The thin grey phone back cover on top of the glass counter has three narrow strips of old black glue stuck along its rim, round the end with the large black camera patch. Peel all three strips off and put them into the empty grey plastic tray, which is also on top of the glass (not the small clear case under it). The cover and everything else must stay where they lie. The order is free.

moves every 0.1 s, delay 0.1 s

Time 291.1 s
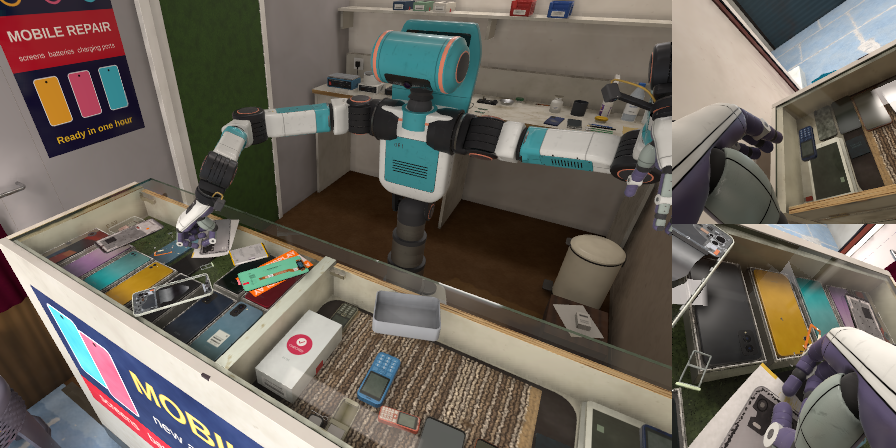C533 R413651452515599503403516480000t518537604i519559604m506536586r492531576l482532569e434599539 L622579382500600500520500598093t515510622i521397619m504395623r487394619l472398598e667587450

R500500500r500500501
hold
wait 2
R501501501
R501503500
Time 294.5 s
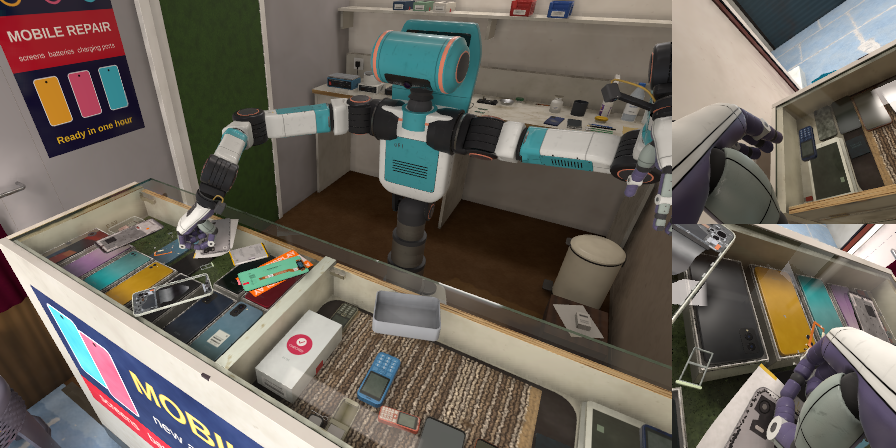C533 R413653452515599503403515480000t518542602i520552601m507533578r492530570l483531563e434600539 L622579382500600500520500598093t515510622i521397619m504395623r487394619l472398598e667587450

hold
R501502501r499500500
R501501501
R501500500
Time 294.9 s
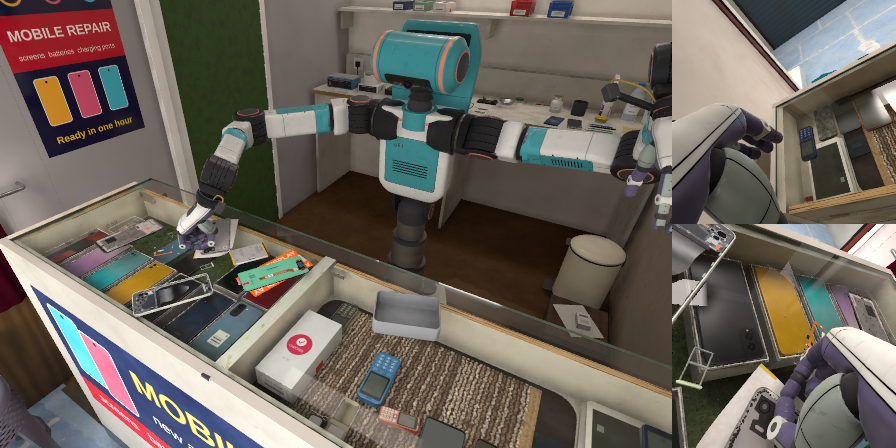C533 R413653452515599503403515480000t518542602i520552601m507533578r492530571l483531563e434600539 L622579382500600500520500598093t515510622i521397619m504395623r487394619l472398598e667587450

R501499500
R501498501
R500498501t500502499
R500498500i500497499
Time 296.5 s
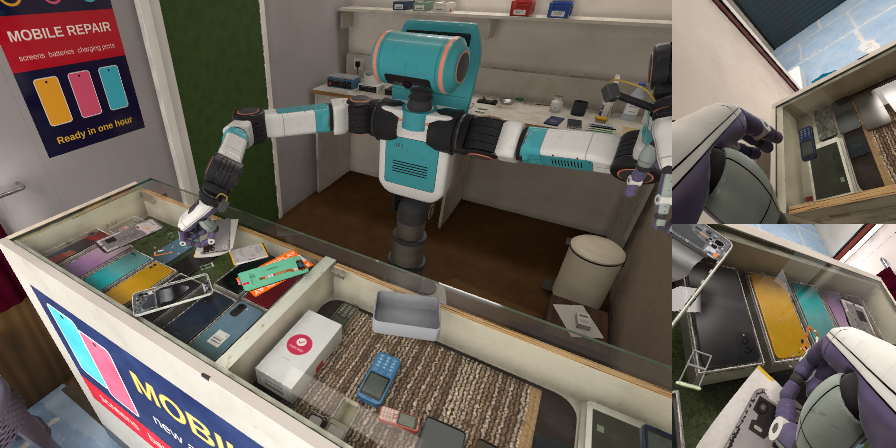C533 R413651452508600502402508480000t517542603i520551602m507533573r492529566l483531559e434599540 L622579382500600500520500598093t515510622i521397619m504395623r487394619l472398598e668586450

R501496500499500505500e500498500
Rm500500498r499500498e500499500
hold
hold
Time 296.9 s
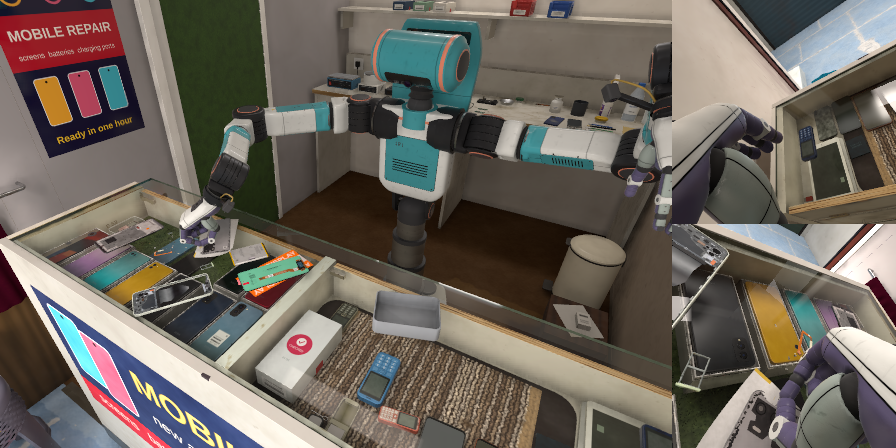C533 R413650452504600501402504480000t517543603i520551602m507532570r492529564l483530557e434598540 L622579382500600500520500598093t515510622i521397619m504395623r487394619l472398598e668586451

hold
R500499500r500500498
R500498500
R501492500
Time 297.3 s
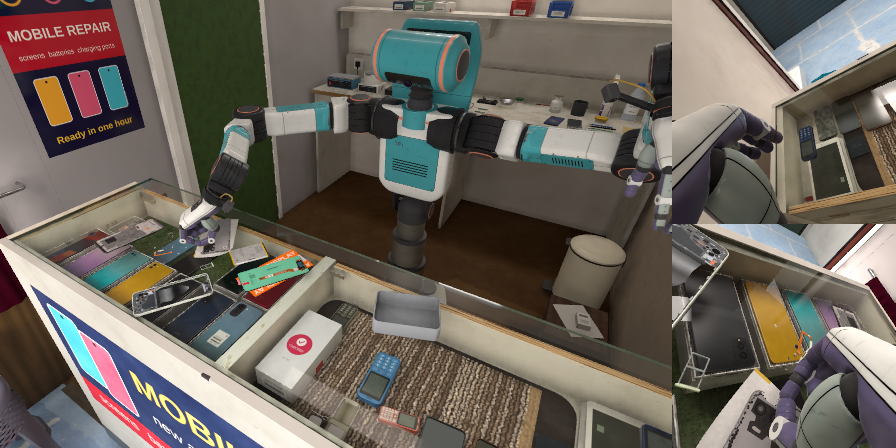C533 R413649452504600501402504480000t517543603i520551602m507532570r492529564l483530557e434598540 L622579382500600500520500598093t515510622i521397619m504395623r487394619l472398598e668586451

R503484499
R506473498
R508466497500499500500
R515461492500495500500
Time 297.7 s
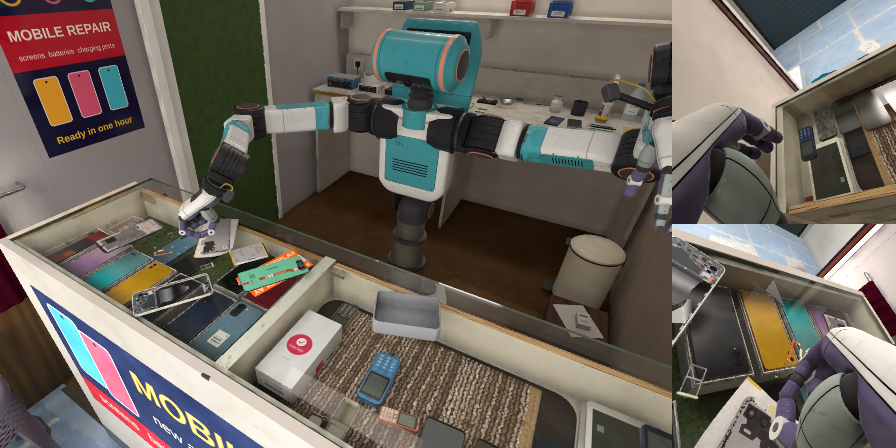C533 R415639451503600501402504480000t517543603i520551602m507532570r492529564l483530557e434595539 L622579382500600500520500598093t515510622i521397619m504395623r487394619l472398598e668586451

R525461488500490500500
R535471483500488501500e503487489
R542485479500488501500e505490483
R546495477500488500500e506496480
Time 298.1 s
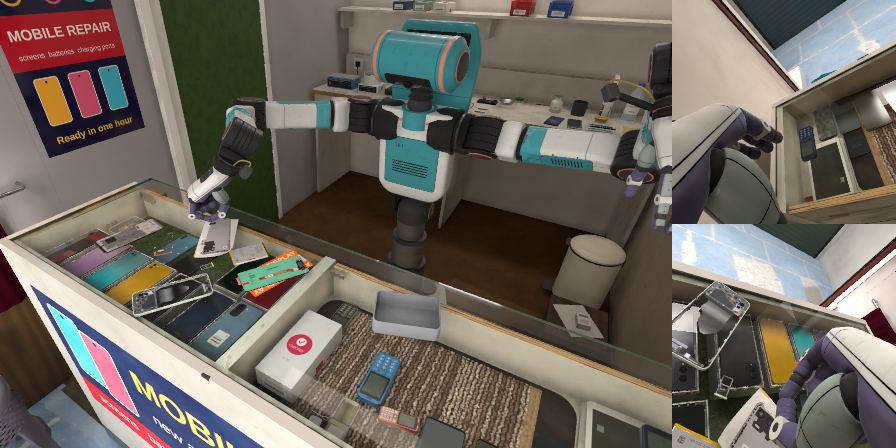C533 R429627444502600501407502464000t517543603i520551602m507532570r492529564l483530557e435590533 L622579382500600500520500598093t515510622i521397619m504395623r487394619l472398598e667587450

R547498477500488500500e508498476
R547500478500488500500e509499475
R547499476499487500500e510498475
R547501477500487500500e512499473
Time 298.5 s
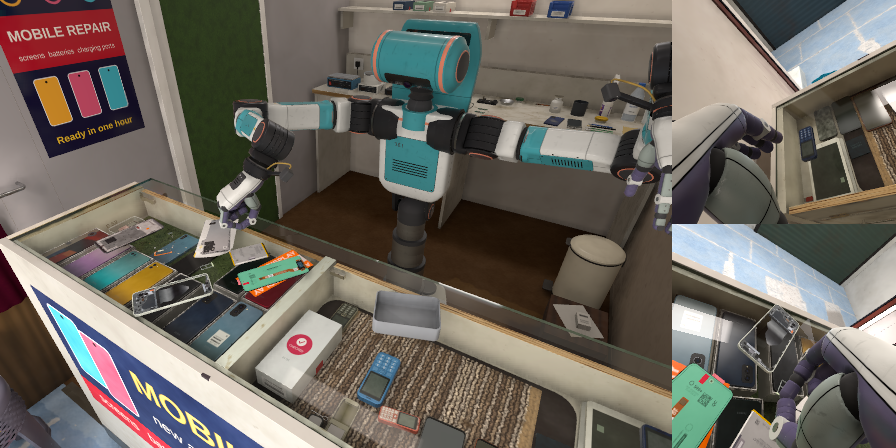C533 R450626433502600501415502447000t517543603i520551602m507532570r492529564l483530557e439589523 L622579382500600500520500598093t515510622i521397619m504395623r487394619l472398598e667587450

R547500477500488500500e513497474
R547499477499488500500
R547499477499488500500
R547500477500488500500
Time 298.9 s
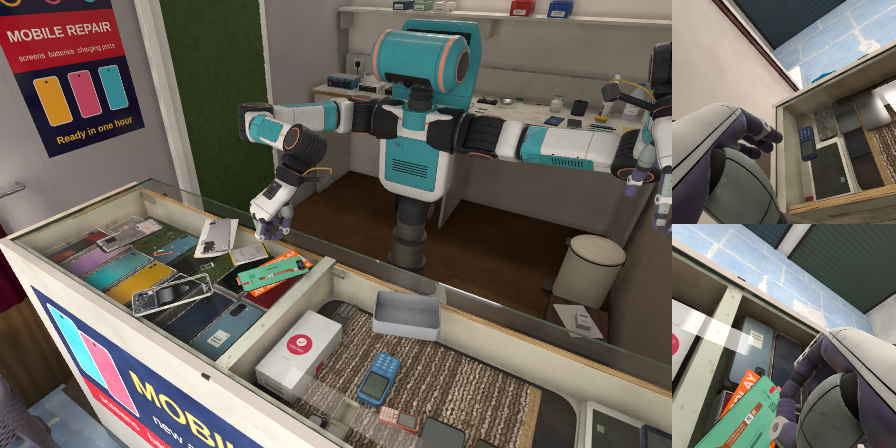C533 R471626423501600501427501432000t517543603i520551602m507532570r492529564l483530557e446588510 L622579382500600500520500598093t515510622i521397619m504395623r487394619l472398598e668586450

R547500477500488500500
R547500477499487500500e521497474
R547500478499487500500
R547499478499488500500
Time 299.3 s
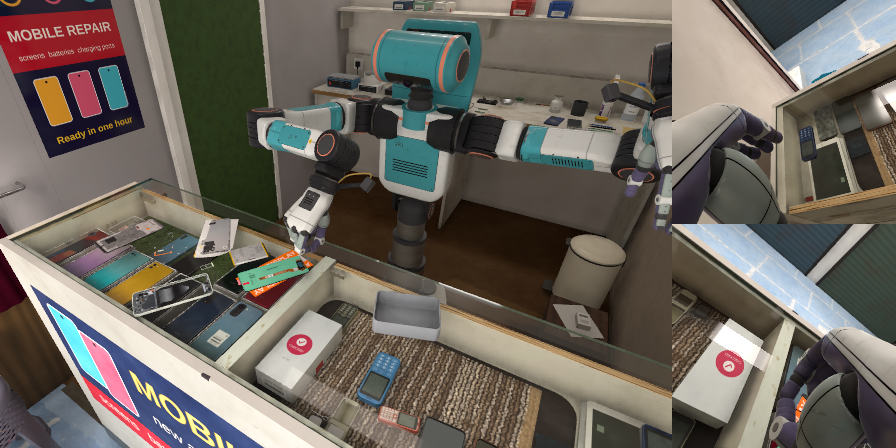C533 R492626412500600501441501419000t517543603i520551602m507532570r492529564l483530557e456587498 L622579382500600500520500598093t515510622i521397619m504395623r487394619l472398598e668586451

R547500477500488500500
R547500477499488500500e528498476
R547499478499488499500
R547499477499488500500
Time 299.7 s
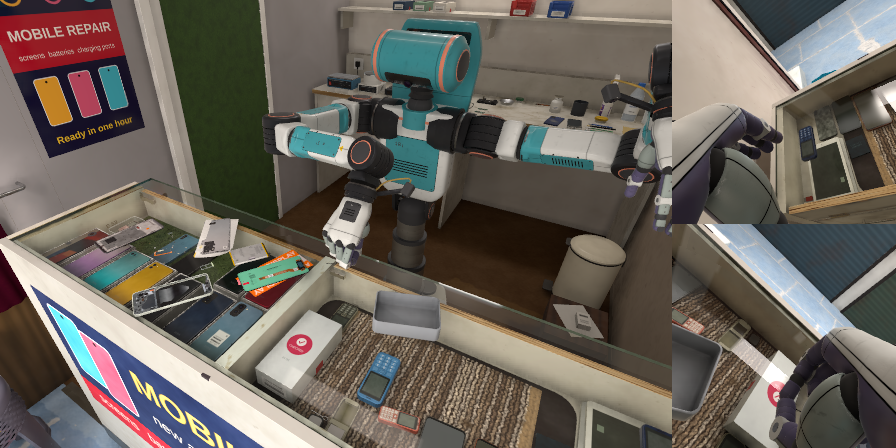C533 R512627402500600501457501410000t517543603i520551602m507532570r492529564l483530557e468587487 L622579382500600500520500598093t515510622i521397619m504395623r487394619l472398598e668586451

R546501477499488500500
R544503479499488500500
R541504481499489500500e531503484
R533505484499491500500e526502488
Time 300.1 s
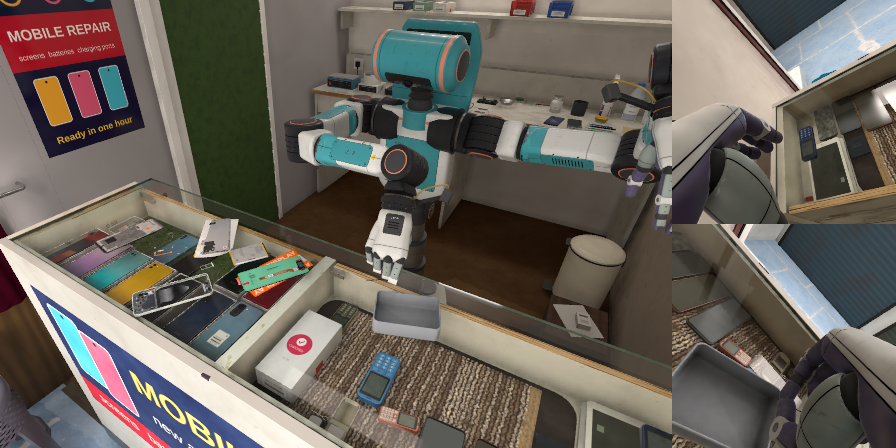C533 R532628392500600501474501404000t517543603i520551602m507532570r492529564l483530557e483589478 L622579382500600500520500598093t515510622i521397619m504395623r487394619l472398598e668587450

R525505487499493500500e520503492
R514502493e512500496
Re504499499
hold
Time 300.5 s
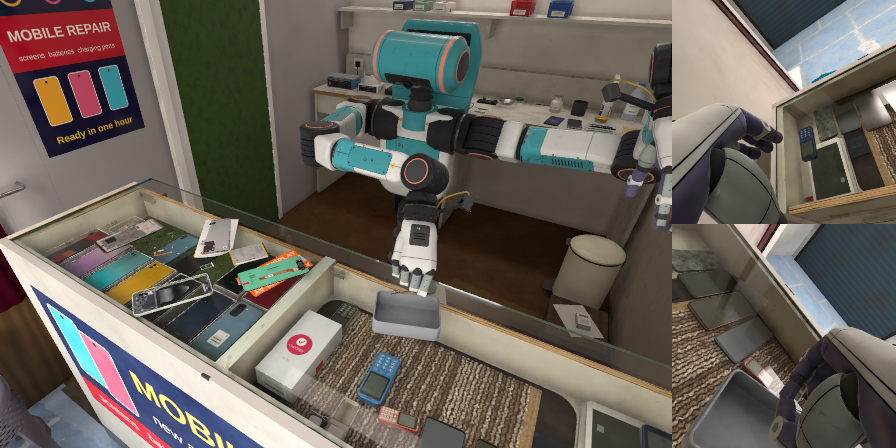C533 R539629389499600500480500402000t517543603i520551602m507532570r492529564l483530557e490589476 L622578382500600500520500598093t515510622i521397619m504395623r487394619l472398598e668586451

hold
R500517502498500500500
R500532504497499500500
R499537504496500500500
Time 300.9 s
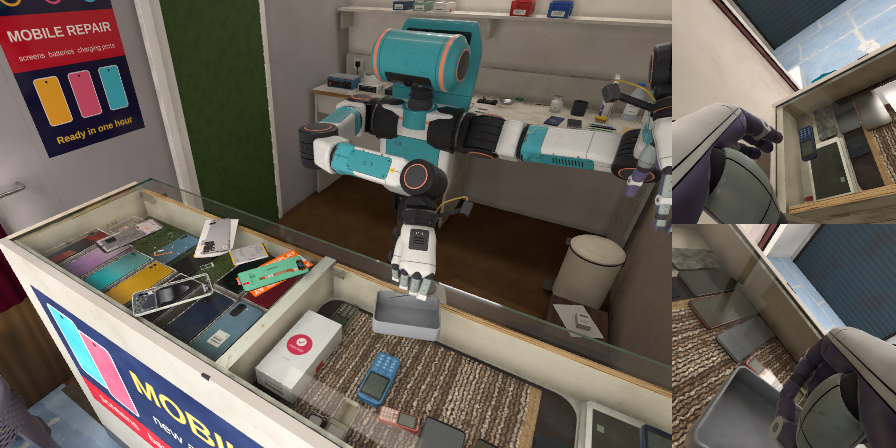C533 R539636389499600498480498402000t517543603i520551602m507532570r492529564l483530557e487593476 L622579382500600500520500598093t515510622i521397619m504395623r487394619l472398598e668586451

R499532503496500501500
R500526503497500501500
R501519502
R500510502
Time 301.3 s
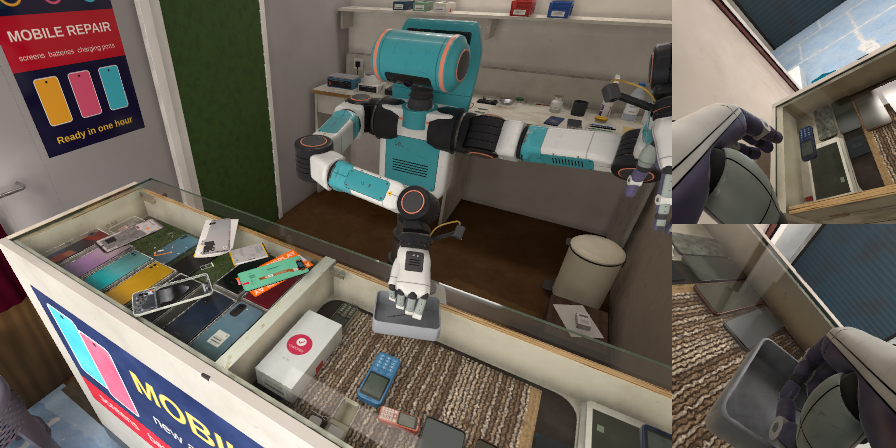C533 R539648390499600494480493402000t517543603i520551602m507532570r492529564l483530557e486600477 L622579382500600500520500598093t515510622i521397619m504395623r487394619l472398598e668586451

hold
hold
R500500500
Rl500500501
Rt502505497i501496497m500500503r499500503l500500502
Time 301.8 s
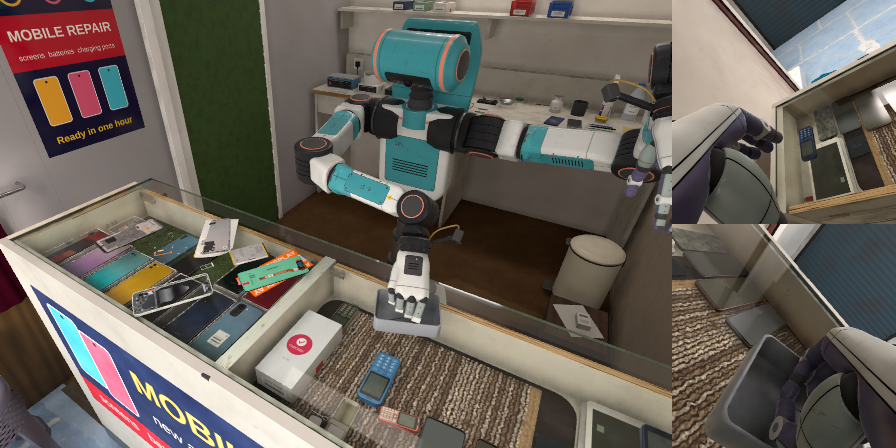C533 R539649390499600494480493402000t517543603i520551602m507532570r492529564l483530557e486601477 L622579382500600500520500598093t515510622i521397619m504395623r487394619l472398598e668586451

Rt502499499i500502500m500500507r500499506l500501508
Rt501495501i499507502m500502510r499501509l501500510
Rm500502509l500502510
Rt500495501i498506502m500501504r500501505
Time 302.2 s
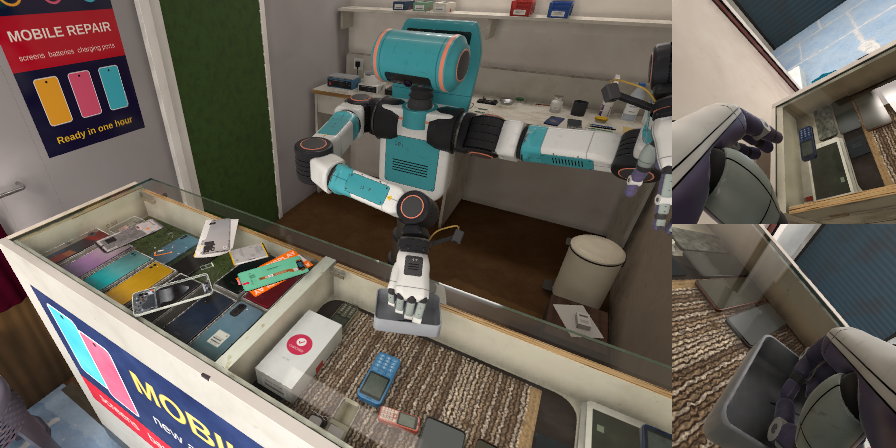C533 R539649390499600494480493402000t517540603i520555603m507533578r492529572l482530565e486601477 L622579382500600500520500598093t515510622i521397619m504395623r487394619l472398598e668586451

Rm500501503r500501503l500502504
Rt500496501i499504501m500501503r500501503
Ri499503501
R500501501t500497501m499501503l500500502
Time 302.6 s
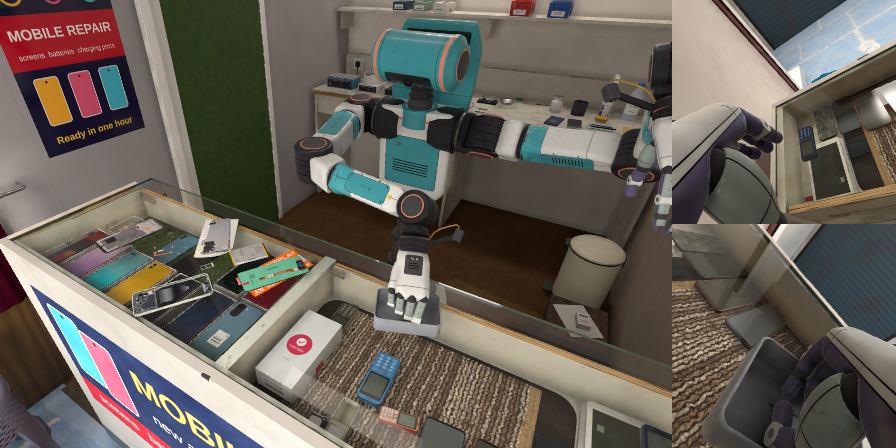C533 R539649390499600493480493402000t518538603i519559603m506535585r492531578l481532570e486601477 L622579382500600500520500598093t515510622i521397619m504395623r487394619l472398598e668586451

Ri499503502m499501503
Rt500496502
hold
R500501501500500500500m500501501
R500499501t500500499i500498499l501500500e500496499
R500485500t500505497i501494497m500499497r500499497l501500497e500488499
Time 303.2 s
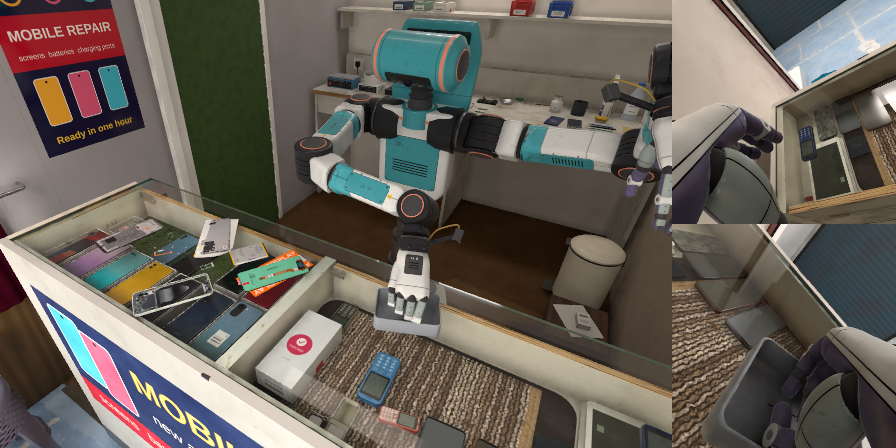C533 R539649390499600493480493402000t518537604i519560604m506536587r492531578l481532571e485600477 L622579382500600500520500598093t515510622i521397619m504395623r487394619l472398598e668586451

R499468501t501508495i502491494m500498496r500499496l502499496e498482500
R492458505500498500500t501509496i502491495m500498496r500499496e490479504
R482460510501497500500t499498501i499503502m500501503r500501502l500501502e480480510
R468474515502495499500t499497502m500501503l500501502e469487516
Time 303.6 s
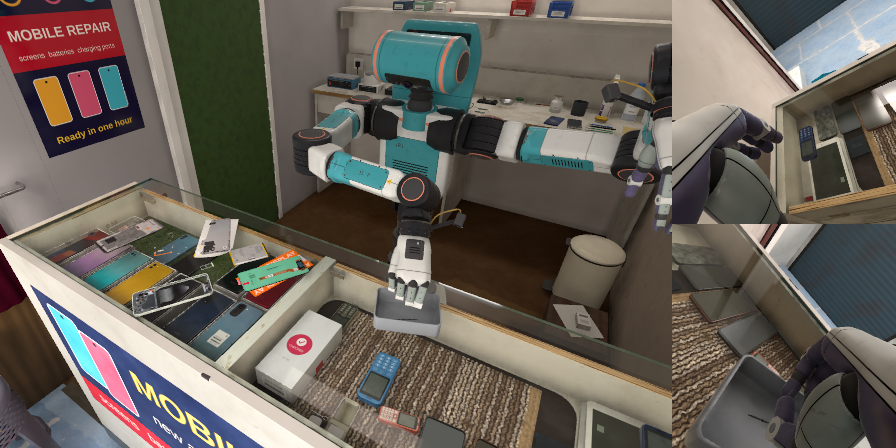C533 R536635392499600493482493402000t518542601i520553601m506534583r492530575l482531567e481592479 L622579382500600500520500598093t515510622i521397619m504395623r487394619l472398598e667587450

R458490520503493499500l500501502
R453499523503493500500t500498502m500501501l500501502
R453502524503493500500
R454502524503493500500
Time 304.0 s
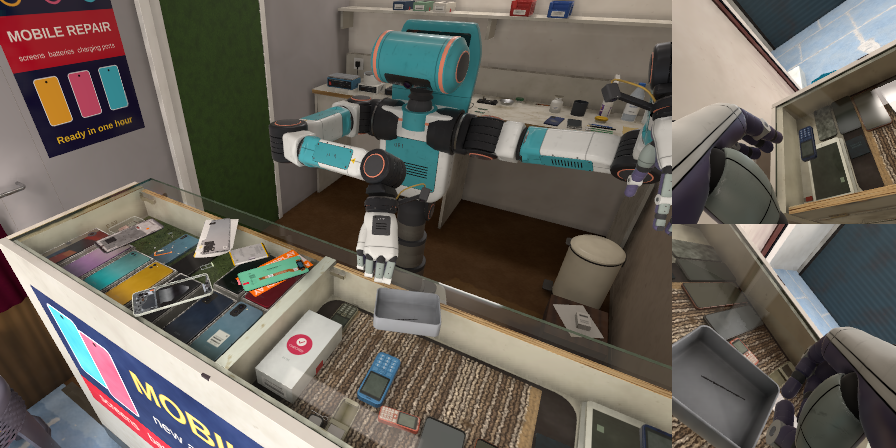C533 R518631401499600497492497400000t517539603i519557603m506536586r492531578l482532570e463592490 L622579382500600500520500598093t515510622i521397619m504395623r487394619l472398598e667587450

R453501523503493500500e467501531
R453501523503493500500e470500532
R453501523503494500500e472502534
R454501523503494500500
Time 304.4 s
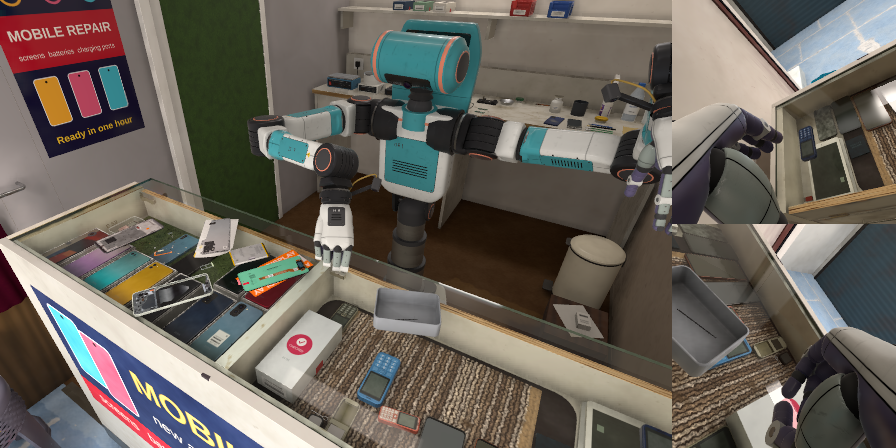C533 R498632411499600501502501400000t517538604i519557604m506536587r492531578l482533570e449593505 L622579382500600500520500598093t515510622i521397619m504395623r487394619l472398598e667587450

R454501524504493500500
R454502524504493500500
R453501523503493500500
R453501523503493500500e486501530
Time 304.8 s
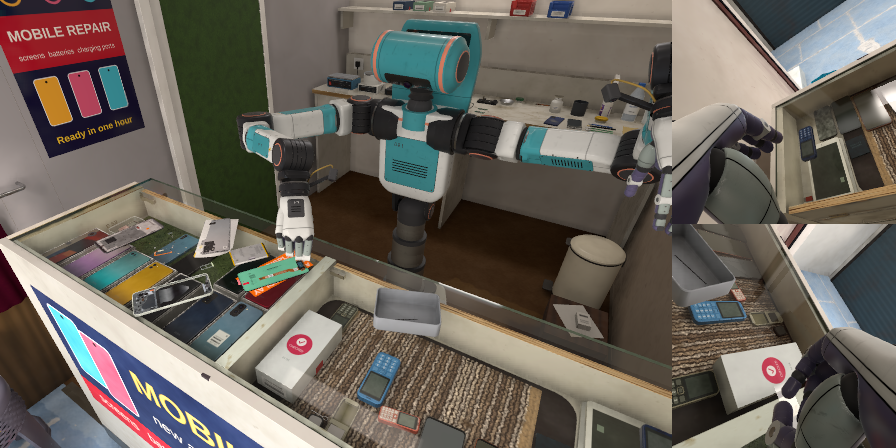C533 R477632422499600505512505401000t517538604i519557604m506536587r492531578l482533570e440596520 L622579382500600500520500598093t515510622i521397619m504395623r487394619l472398598e668587450

R454501523503493500500
R454501523502494501500
R454502523503494501500
R453501523503493501500
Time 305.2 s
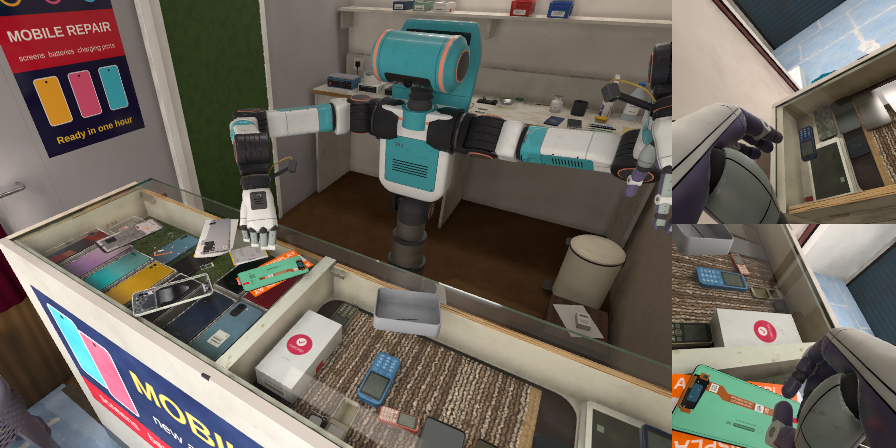C533 R456633432498600508522509403000t517538604i519557604m506536587r492531578l482533570e436597531 L622579382500600500520500598093t515510622i521397619m504395623r487394619l472398598e668586450

R454502523503493501500
R455506523503493501500e496500516
R457511522503493501500
R466520517502494501500
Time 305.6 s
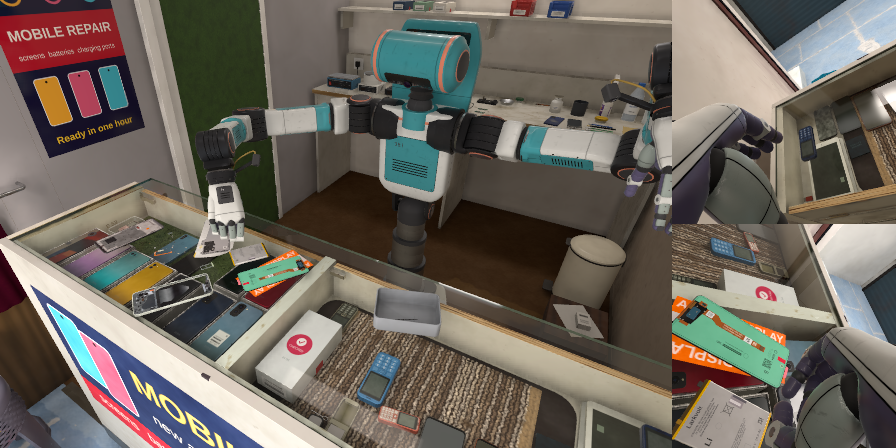C533 R436635442496599512533513406000t517538604i519557604m506536587r492531578l482533570e434598538 L622579382500600500520500598093t515510622i521397619m504395623r487394619l472398598e668587450

R477528512502495501500
R485527508
R490521505
R493516503
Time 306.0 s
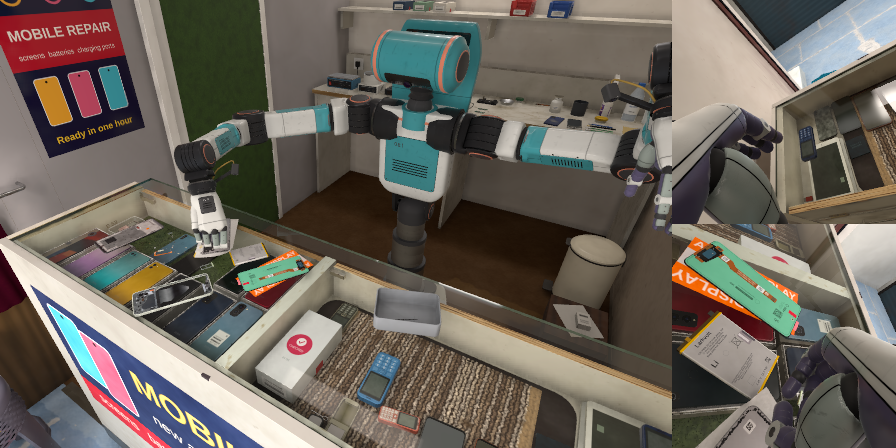C533 R426646447494599514538516409000t517538604i519557604m506536587r492531578l482533570e434602540 L622579382500600500520500598093t515510622i521397619m504395623r487394619l472398598e668587450

R495512503
R498506502
hold
hold
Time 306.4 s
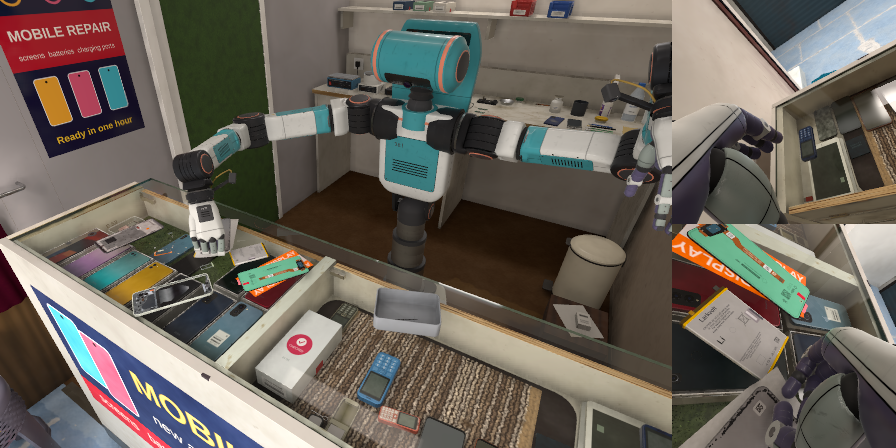C533 R425651448494599514538516409000t517538604i519557604m506536587r492531578l482533570e434604541 L622579382500600500520500598093t515510622i521397619m504395623r487394619l472398598e668587450

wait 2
R500501500
R500503500
R500504500
R500503500
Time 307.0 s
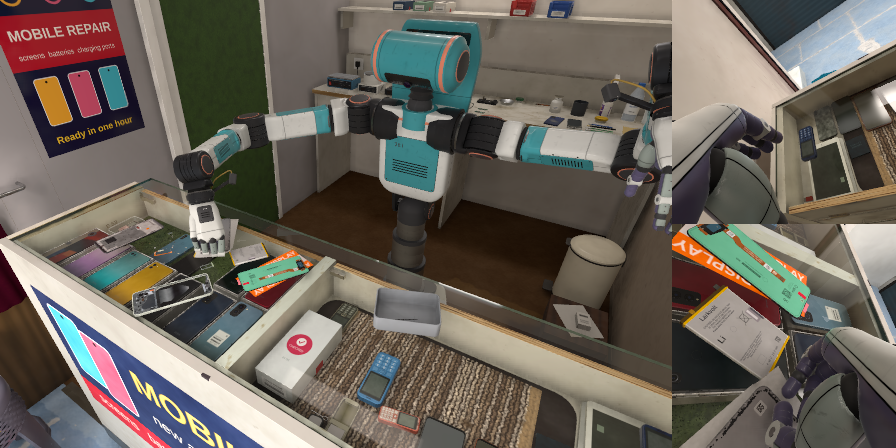C533 R425651448494599514538516409000t517538604i519557604m506536587r492531578l482533570e434604541 L622579382500600500520500598093t515510622i521397619m504395623r487394619l472398598e668587450

R501503500
R501502500
R500502501
R500502501
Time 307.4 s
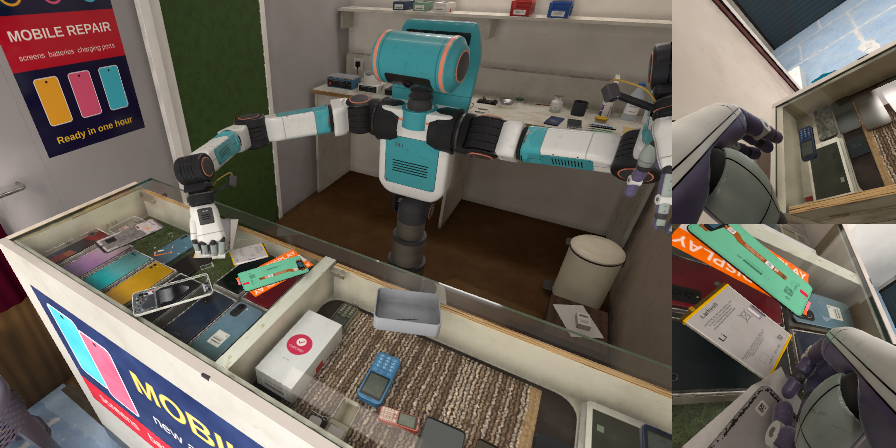C533 R425652448494599514538515409000t517539604i519557603m506536587r492531578l482533570e434605541 L622579382500600500520500598093t515510622i521397619m504395623r487394619l472398598e668586450

hold
Ri500501501
hold
hold
Ri499502502
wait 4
R500503501
hold
Ri499503502
hold
Rt501500501
Ri499503503
hold
Ri499504503
Ri499502502
Rt499503500i500497500
R500504501t500504500i501496499
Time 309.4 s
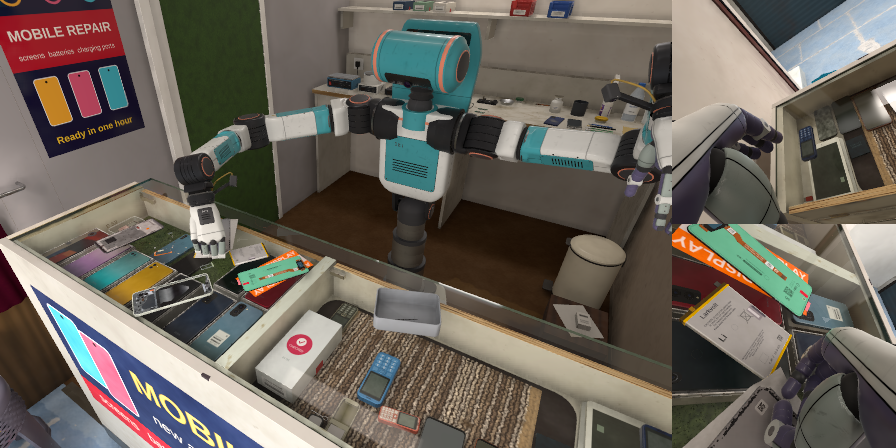C533 R425652448494599514538515409000t518539604i519557603m506536587r492531578l482533570e434605541 L622579382500600500520500598093t515510622i521397619m504395623r487394619l472398598e668587450

R500505501i501496499
Rt500497501i500500499
Rt500500499i500497498m500500499r500500499l501500499
Rt501504497i501494496m500498496r500499496l501499497
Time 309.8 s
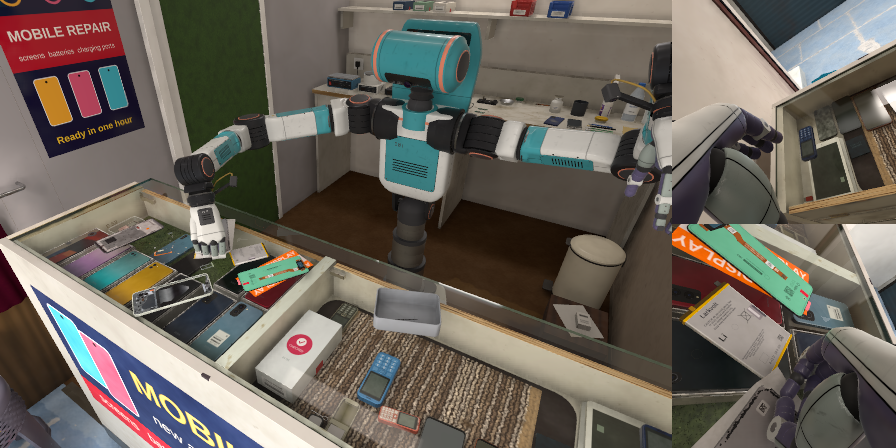C533 R425653448494599514538515409000t518542602i520554602m506536587r492531578l482533570e434605541 L622579382500600500520500598093t515510622i521397619m504395623r487394619l472398598e668587450

Rt501507496i501492495m500498496l502499496
Rt501507497m500498496r500499496l502499496
Ri501493496m500498496r500499496l502499496
Rm500499496r500499496l501499496
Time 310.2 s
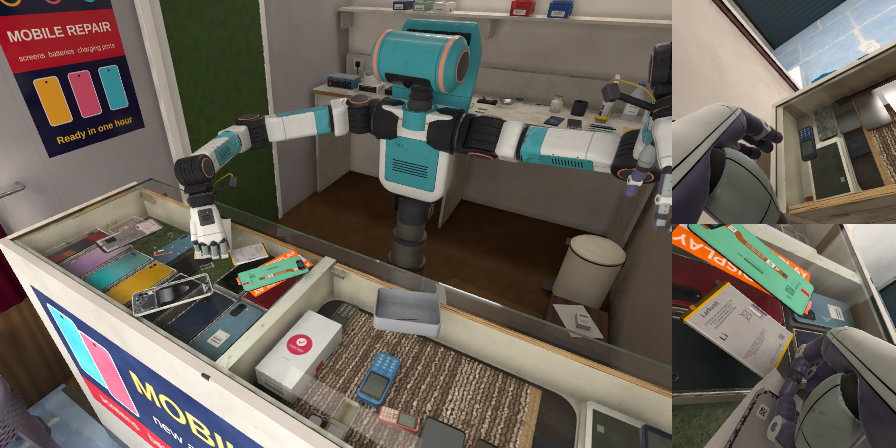C533 R425653448494599514538515409000t518542601i522552601m506534582r492530574l483531566e434605541 L622579382500600500520500598093t515510622i521397619m504395623r487394619l472398598e668587450

Ri500493495m500499496r500499496l501499496
Rt502506498i501493496m501499496r500499496l501499496
Rt502505498i501494496m501499496r500499496
Rt502502500i501497498m500499496r500499496l500501499
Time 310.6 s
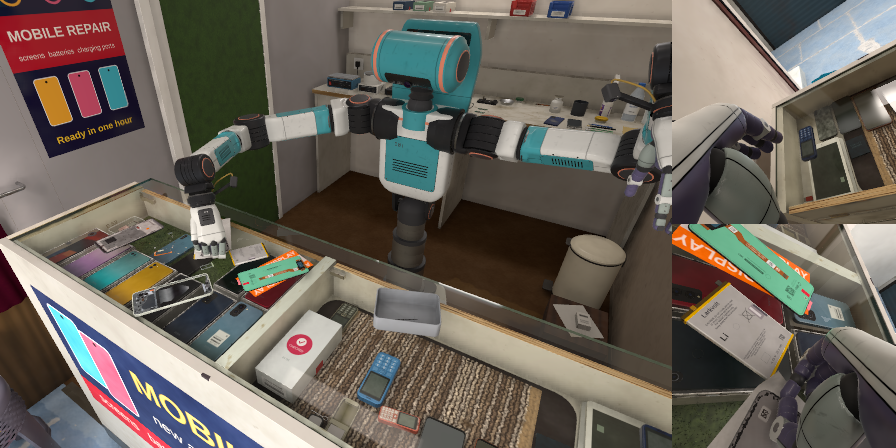C533 R425653448494599514538515409000t516543601i520552602m507533577r492529570l484530560e434605541 L622579382500600500520500598093t515510622i521397619m504395623r487394619l472398598e668587450

Rt501501501m500501499r499501498l500501501
R500502501t501502500m500501502r499501500l500501503
Rt501501501m500501503l500501504
Rm500501503r500500501
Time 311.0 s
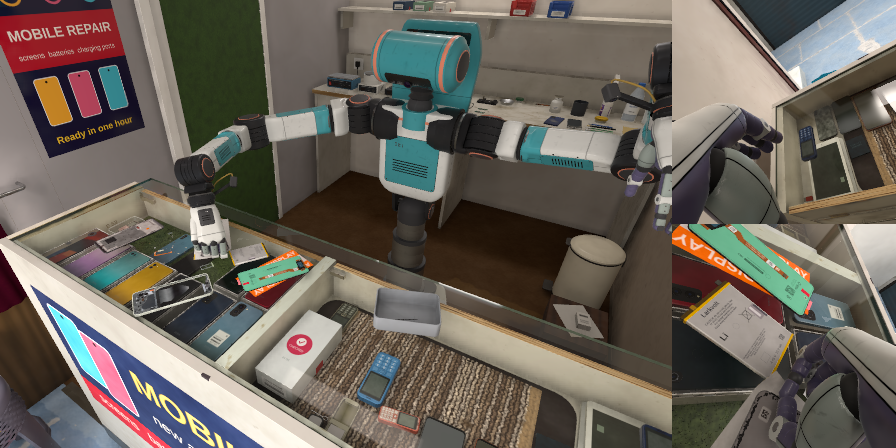C533 R425653448494599514538515409000t517543601i521552602m507533576r492529569l483531561e434605541 L622579382500600500520500598093t515510622i521397619m504395623r487394619l472398598e668587450

Rl500500503
hold
R500501501
R500500501
R500499501
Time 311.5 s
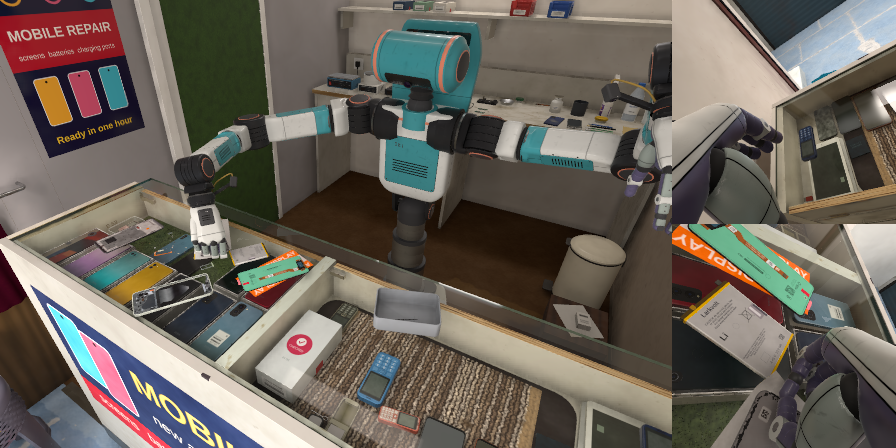C533 R425653448494599514538515409000t517543601i521552602m507534578r492529571l483531563e434605541 L622579382500600500520500598093t515510622i521397619m504395623r487394619l472398598e668587450

R500498500
R500497500
R500496500
R500495501i500497498m500500501r500501500
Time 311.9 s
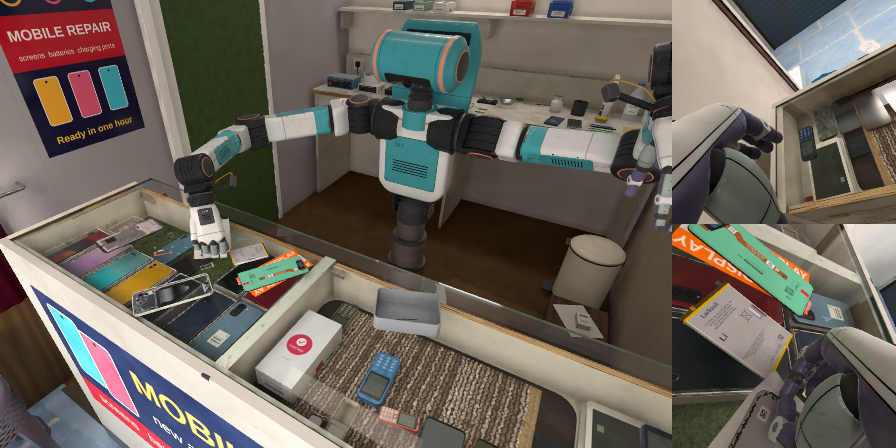C533 R425652448494599514538516409000t517542603i521552602m507534578r492529571l483531563e434604541 L622579382500600500520500598093t515510622i521397619m504395623r487394619l472398598e668587450

R500495501t501503499r500500499
R500494500t501504498i500496498m500500499r500500498
Ri500495497r500500497l501500499
R500498500t501505497m500499497r500500496
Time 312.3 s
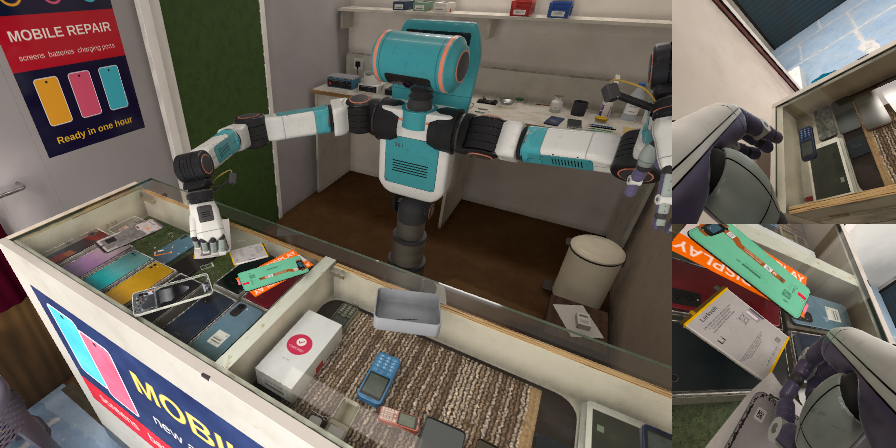C533 R425650448494599514538515409000t517542603i520552602m507534578r492530571l483531563e434604541 L622579382500600500520500598093t515510622i521397619m504395623r487394619l472398598e668586450

Rt501506496i501495496m500499497l501500498
Rt501507496i501494496m500499497r500500496
Rm500500497r500500496l501500498
Rt501508495i500493495m500500497r500500496
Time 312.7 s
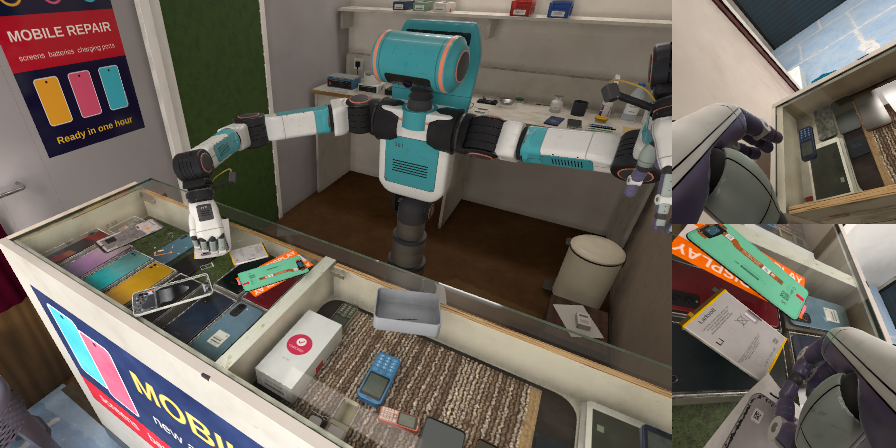C533 R425650448494599514538516409000t518542603i521551601m507533575r492530568l483531560e434604541 L622579382500600500520500598093t515510622i521397619m504395623r487394619l472398598e668586450

R502494500
R505484498t501508495i500493495m500500497r499500497l500500499e499489498
R510474495500499500500e500486496
R516466492500497500500
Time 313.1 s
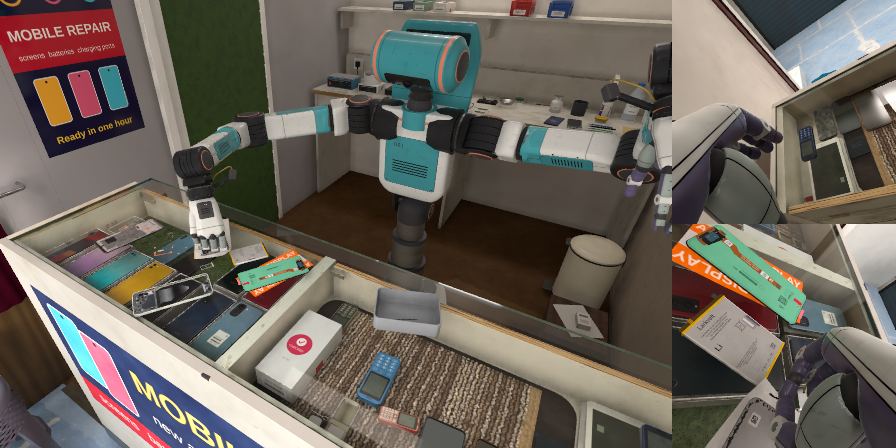C533 R426645447494599514538516409000t517542603i521551602m507533571r492529565l483531558e434600540 L622579382500600500520500598093t515510622i521397619m504395623r487394619l472398598e667587450

R526469488499494500500
R537478483499490499500
R543487479498488499500
R545494477498488499500
